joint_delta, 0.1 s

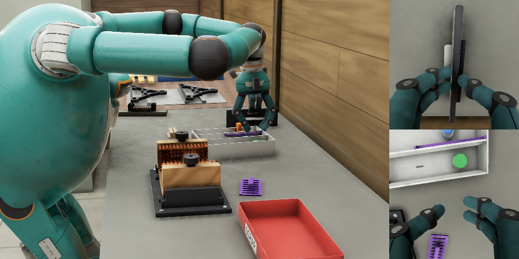R joints 94 48 -66 94 -97 93 -115, 521 -106 104, 7 -2 -100, 100 2 7, 25, tips 0 -22 146, 12 21 147, -12 20 147. L joints 96 56 -78 72 -88 84 126, 597 261 69, 1 4 -100, -1 100 4, 7, tips 0 14 146, 12 -11 147, -12 -11 147. Torso joints 446. Base. Camera 198 -1494 473, 11 96 -26, 99 -12 -1

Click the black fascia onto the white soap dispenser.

R465585515566513495523499t500500500i500500501m500500500 L499500500500500500500493t500477487i500517491m500517491 B500500500
